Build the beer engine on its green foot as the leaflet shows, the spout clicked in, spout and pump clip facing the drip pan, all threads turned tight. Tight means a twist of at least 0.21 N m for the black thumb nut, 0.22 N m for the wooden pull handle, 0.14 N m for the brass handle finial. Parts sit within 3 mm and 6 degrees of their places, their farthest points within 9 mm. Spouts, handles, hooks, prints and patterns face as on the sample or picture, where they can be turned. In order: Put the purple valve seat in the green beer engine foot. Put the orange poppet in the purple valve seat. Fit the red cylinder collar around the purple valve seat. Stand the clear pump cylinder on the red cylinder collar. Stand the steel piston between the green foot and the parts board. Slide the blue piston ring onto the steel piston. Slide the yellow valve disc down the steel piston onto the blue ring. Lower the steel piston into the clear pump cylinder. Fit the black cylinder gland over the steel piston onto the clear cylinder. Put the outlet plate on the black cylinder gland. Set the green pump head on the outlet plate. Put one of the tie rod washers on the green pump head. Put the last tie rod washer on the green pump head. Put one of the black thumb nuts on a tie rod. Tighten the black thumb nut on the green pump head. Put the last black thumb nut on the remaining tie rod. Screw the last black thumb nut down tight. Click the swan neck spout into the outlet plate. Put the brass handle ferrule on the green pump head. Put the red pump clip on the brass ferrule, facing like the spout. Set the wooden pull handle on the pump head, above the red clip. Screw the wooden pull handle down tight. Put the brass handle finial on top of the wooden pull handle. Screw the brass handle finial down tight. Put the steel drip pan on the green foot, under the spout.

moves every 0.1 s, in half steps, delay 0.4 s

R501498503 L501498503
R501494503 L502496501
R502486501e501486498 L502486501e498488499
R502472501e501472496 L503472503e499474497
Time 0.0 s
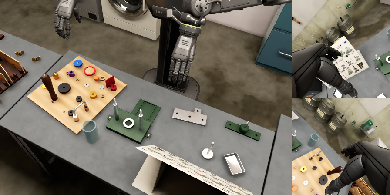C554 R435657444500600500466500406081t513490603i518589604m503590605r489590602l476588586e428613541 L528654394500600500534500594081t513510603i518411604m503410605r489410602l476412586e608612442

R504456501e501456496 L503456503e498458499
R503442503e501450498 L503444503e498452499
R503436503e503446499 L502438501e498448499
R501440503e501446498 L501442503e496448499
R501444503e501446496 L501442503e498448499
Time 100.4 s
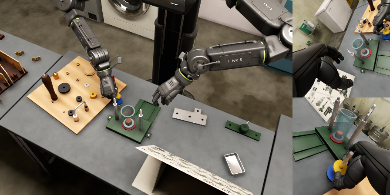C554 R473735421531595502506500400018t513517591i514556591m505538554r492535548l482534544e421672505 L522690388500600500591500540050t513492604i520429605m505429605r492466556l482467550e616630404

Rt499501500i500499500
Rt500499500i500501500
Rt500498500
Rt500497500i500502500
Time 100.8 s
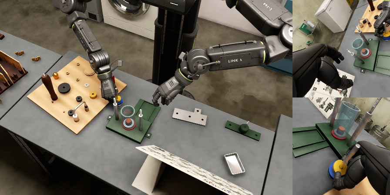C554 R473738421531595502506500400018t513517591i514556591m505538554r492535548l482534544e422673505 L522690388500600500591500540050t513492604i520429605m505429605r492466556l482467550e616630404

Rt500497500i499503500
Rt499494500i499509500m500499504r500499503l500499502
Rt500497500m500500505r500499504l501498503
Rt500499500m500500505r500499502l500499504
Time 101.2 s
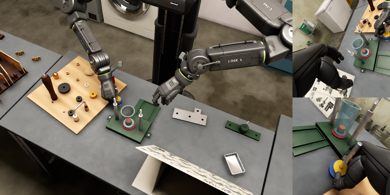C554 R473739421531595502506500400019t513515591i514557591m505538554r492535548l482534544e422673505 L522690388500600500591500540050t513492604i520429605m505429605r492466556l482467550e616630404

Rm500500504r500500502l500500503
R499494502i500501500m500499503r500500502l500500502
R499476502
R501452503499500502500m500500501r500500502l500500501
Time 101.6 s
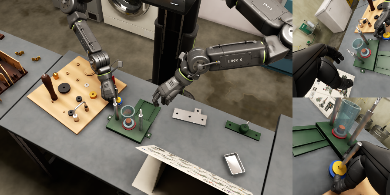C554 R473739421531595502506500400028t512511591i513565592m505537557r492534551l482533546e422673505 L522690388500600500591500540050t513492604i520429605m505429605r492466556l482467550e616630404

R501420503498500512500m500500501e480476498
R503398503498500525500t501504500i500497500r500500502l500500501
R503392505497500535500t501506500i500495500
R503400505497500541500i500495500
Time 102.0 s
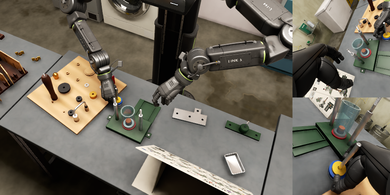C554 R473738421531595502506500400028t513511591i513567591m505536561r492534553l482532549e422673505 L522690388500600500591500540050t513492604i520429605m505429605r492466556l482467550e616630404

R503426505497500537500i501495500
R503454503499500529500
R501478503499500516500
Rt500502500i500499500
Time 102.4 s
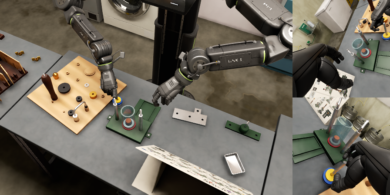C554 R473723422519598501506500400023t513514591i513564592m505536562r492534555l482532550e418669505 L522690388500600500591500540050t513492604i520429605m505429605r492466556l482467550e616630404

R501498503
hold
Rt500501499i500497499m500500499r500500499l501500499
Ri500499500m500501500r499500500l501500500
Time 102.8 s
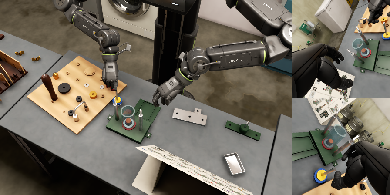C554 R472713422501600500506500400018t514517591i514559592m505536562r492534556l482532550e419668501 L522690388500600500591500540050t513492604i520429605m505429605r492466556l482467550e616630404

Rm500500501
Ri500501501m500500501
Rt501499502i500504504m500500503
Rt501491511i500513512m499504518r501500500
Rt500481514i502523513m499522536
Rt499475510i504524507m500543537
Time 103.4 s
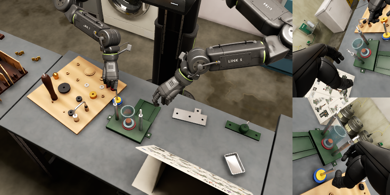C554 R472713422500600500506500400015t513520590i514558591m505537563r491534556l482532550e419668501 L522690388500600500591500540050t513492604i520429605m505429605r492466556l482467550e616630404

Rt499481503i503515500m501543522
Rt499489499i504504499m501528506
Ri503502499m501514499
Rm500508500
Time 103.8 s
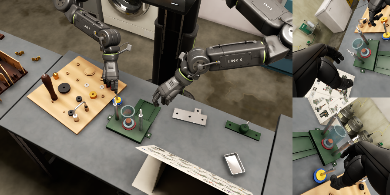C554 R473713422500600500506500400055t514502604i516582606m504557599r492534556l482532550e419668501 L522690388500600500591500540050t513492604i520429605m505429605r492466556l482467550e616630404

Rt500499500
Rt500499500
Rt500499500
Rt500499500
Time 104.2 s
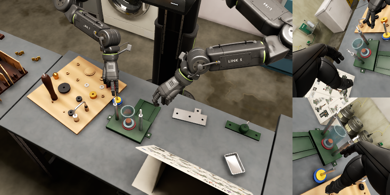C554 R473713422500600500506500400081t513491603i520585606m505587605r492534556l483532550e419668501 L522690388500600500591500540050t513492604i520429605m505429605r492466556l482467550e616630404

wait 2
R499514502t500502501i500499500m500498500
R501530504t500507501i500494500m500492500
R501546504t500511501i500491500m500489500
R501550504499500502500t500512501i500493499m500489500
R499544502t500512500i500492499m500489500
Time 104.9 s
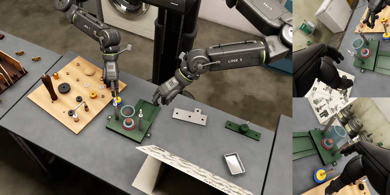C554 R472714422500600500506500400081t513490603i520585606m505589605r492534556l483532550e419669501 L522690388500600500591500540050t513492604i520429605m505429605r492466556l482467550e616630404

R499530502t500512500i500490500m500488500
R499516502500500500500t500511500i500489500m500488500
Rt500511500i500488500m500488500
R499502502t500501500i500499500m500499500
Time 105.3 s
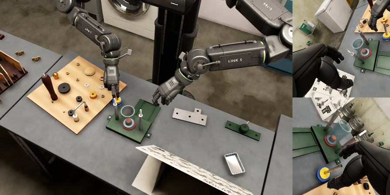C554 R473722422500600500506500400059t513504605i520574605m505575606r492534556l483532550e421671502 L522690388500600500591500540050t513492604i520429605m505429605r492466556l482467550e616630404

Rt500505499i500498499m500497499r500500498l500501499
Rt500502500i500495500m500495500r499500500l500501500
Rt500504500i500495500m500495500
Rt500504500i500496500m500495500r500500501l500500501
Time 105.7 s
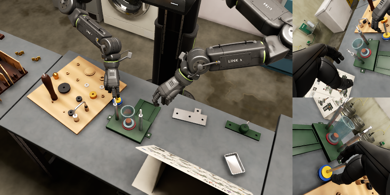C554 R473724422500600500506500400034t513515605i520562606m505562606r492534556l483532550e421672503 L522690388500600500591500540050t513492604i520429605m505429605r492466556l482467550e616630404

Rt500505500i500495500m500495500
Rt500504500i500495500m500495500
Rt500504500i500495500m500495500
Rt500504500i500495500m500495500
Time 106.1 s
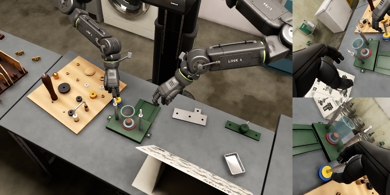C554 R472724422500600500506500400028t513518605i520558605m505559605r491534555l482533550e421672503 L522690388500600500591500540050t513492604i520429605m505429605r492466556l482467550e616630404

Rt500505500i500495500m500495500
Rt500505500i500494500m500495500
Rt500505500i500494500m500495500
Rt500505500i500494500m500495500
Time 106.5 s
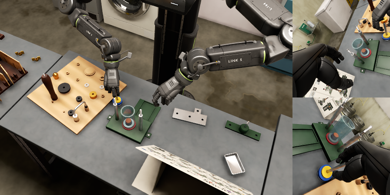C554 R472724422500600500506500400017t513523605i520553605m505552605r492534556l482533550e421672503 L522690388500600500591500540050t513492604i520429605m505429605r492466556l482467550e616630404

Rt499505500i500495500m500495500
Rt499505500
Rt500504499i499497499m500498499
Rt501507497i499496498m500497497r500500498l500500498
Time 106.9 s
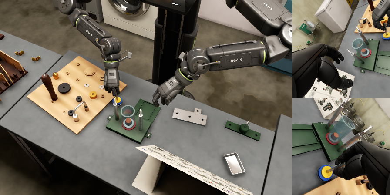C554 R472724422500600500506500400005t513529605i520546606m505546606r492534556l482533550e421672503 L522690388500600500591500540050t513492604i520429605m505429605r492466556l482467550e616630404

R501498503t501507497
R501488503t501510497i500496499m500494498r500500497
R504474499t501508498i500498499m500496499l501500498
R516450495i500499500m500495499r500500498e495488477
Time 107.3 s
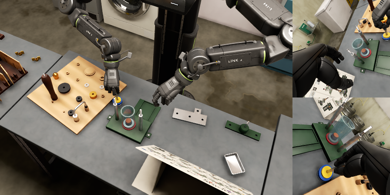C554 R472724422500600500506500400000t513531605i520543606m505544606r492534556l482533550e421672503 L522690388500600500591500540050t513492604i520429605m505429605r492466556l482467550e616630404

R533428489i499498499m499495498r500500498l500500498
R553410479t500507498i498496499r500501498
R565400468t500508497i498495498l500501499
R567396454r500501499l500501499e520476391
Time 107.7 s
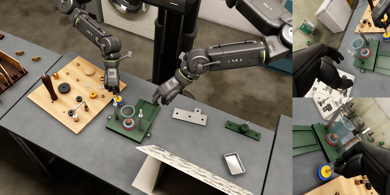C554 R473722422500600500506500400000t513532605i521541605m505544606r492534552l482533548e421672502 L522690388500600500591500540050t513492604i520429605m505429605r492466556l482467550e616630404

R562396444r499501499l500501499e510440371
R547400431t500508498e500408368
R530410419e501392379
R509436406e500390401
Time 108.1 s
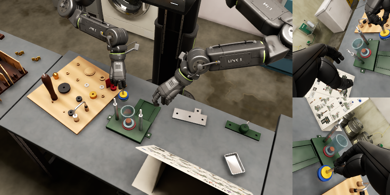C554 R483705417500600500506500400000t513532604i520541605m505543606r492535550l482534546e424670489 L522690388500600500591500540050t513492604i520429605m505429605r492466556l482467550e616630404

R491464403e503400423
R482496419e504434453
R482516446
R487520475
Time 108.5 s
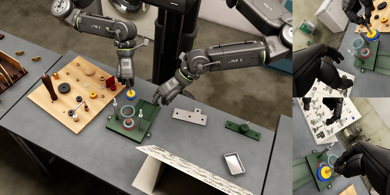C554 R489691405500600500506500400000t513533605i520541605m505543606r491535550l482534545e424658472 L522690388500600500591500540050t513492604i520429605m505429605r492466556l482467550e616630404

hold
hold
hold
R499498502
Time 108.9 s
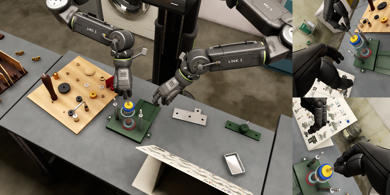C554 R487690392499600501506501400000t514533605i520540605m504543606r491535550l482534545e425645462 L522690388500600500591500540050t513492604i520429605m505429605r492466556l482467550e616630404

hold
R497498501
R493500502
R491502503
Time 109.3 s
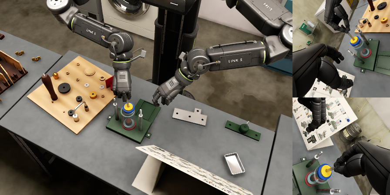C554 R487691391500600500506500400000t514534605i520540605m504543606r491535550l482534545e425646462 L522690388500600500591500540050t513492604i520429605m505429605r492466556l482467550e616630404

R492504504
R497506503
R499508504
R499508502
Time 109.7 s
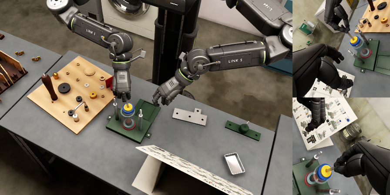C554 R486692391500600500506500400000t514534605i520540605m504543606r491535550l482534545e425646462 L522690388500600500591500540050t513492604i520429605m505429605r492466556l482467550e616630404

R499510504
R499510504
hold
hold
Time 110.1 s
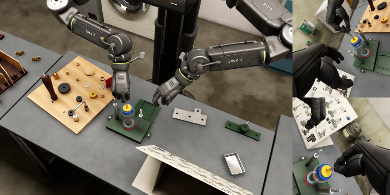C554 R486693391500600500506500400000t514534605i520540605m504543606r491535550l482534545e425647463 L522690388500600500591500540050t513492604i520429605m505429605r492466556l482467550e616630404

hold
hold
R501514503
R501530503
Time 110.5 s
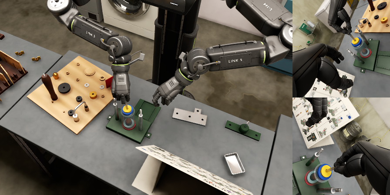C554 R486695391500600500506500400000t514534605i520540605m504543606r491535550l482534545e425648463 L522690388500600500591500540050t513492604i520429605m505429605r492466556l482467550e616630404

R499546502
R499552504
R499554504
R501552504
R501542504
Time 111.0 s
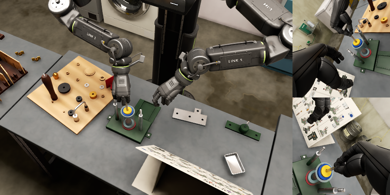C554 R486698391500600500506500400000t514534605i520540605m504543606r491535550l482534545e426649463 L522690388500600500591500540050t513492604i520429605m505429605r492466556l482467550e616630404

R501528503
R499514502
hold
hold
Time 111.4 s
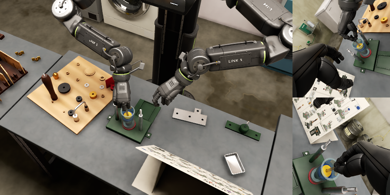C554 R486709391500600500506500400000t514534605i520540605m504543606r491535550l482534545e428655465 L522690388500600500591500540050t513492604i520429605m505429605r492466556l482467550e616630404

hold
hold
hold
hold
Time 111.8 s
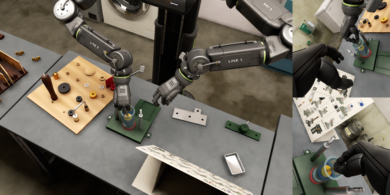C554 R486711391500600500506500400000t514534605i520540605m504543606r491535550l482534545e428656465 L522690388500600500591500540050t513492604i520429605m505429605r492466556l482467550e616630404

Rt499505498i499499500m500497498
Rt499498499i500506501m501504499r500500501l501499502
Rt499490500i501513501m501512499r500499505l501499503
Rt499488500i500515500m501513499l500499502
R499500504i500515499m500511499l500500501
Ri500513498m500507499l500500501
Ri499509498r500500501
Ri500501500m500500501l500500501
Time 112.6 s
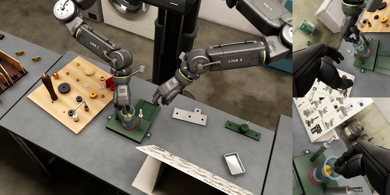C554 R486711391500600500506500400003t513531604i520545606m505549606r491535551l482534547e428656465 L522690388500600500591500540050t513492604i520429605m505429605r492466556l482467550e616630404

R499488502i500497501m500498501l500500501e497488495
R499468504500498500500
R489442509500496500500t500492501i500505501m500506500
R476418517499490502500t500486500i500512500m500512500
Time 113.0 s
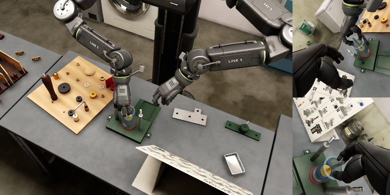C554 R486711391500600500506500400027t513522604i520562604m505561604r491534555l482533549e428656465 L522690388500600500591500540050t513492604i520429605m505429605r492466556l482467550e616630404

R452416531499482502500t500482500i500517500m500517500
R425436550501470504500t500483500i500516500m500516500
R404464564501462504500t500489500e419442583
R392488568498458506500
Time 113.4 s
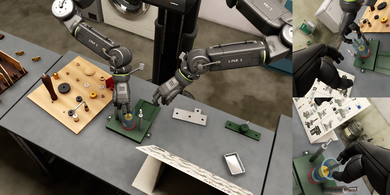C554 R485707391500600500507500400028t513520604i520560605m505560605r491534555l482533549e427653465 L522690388500600500591500540050t513492604i520429605m505429605r492466556l482467550e616630404

R390512570499458504500
R394534569499458504500
R397550566499460504500
R400558565498462506500
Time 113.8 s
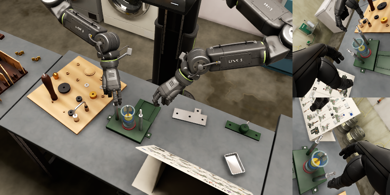C554 R474695398497600499522500402068t513499605i520579606m505579606r491534555l482533549e415644474 L522690388500600500591500540050t513492604i520429605m505429605r492466556l482467550e616630404

R402562563498462506500
R402562563496462505500
R402562563497460503500
R400562563497460503500
